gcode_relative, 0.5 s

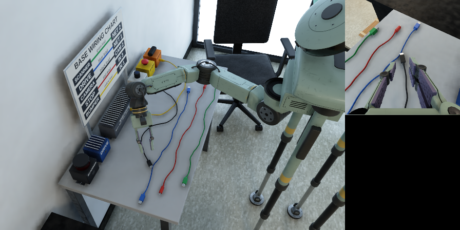R 696 249 70, -34 50 -79, 83 56 0, 33. Base. Camera 350 918 1093, 22 -63 -74, -95 -32 0

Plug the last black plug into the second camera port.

G91 G1 X-10.6 Y20.8 Z-34.7 A-0.1 B-0.6 C9.8 S27.0
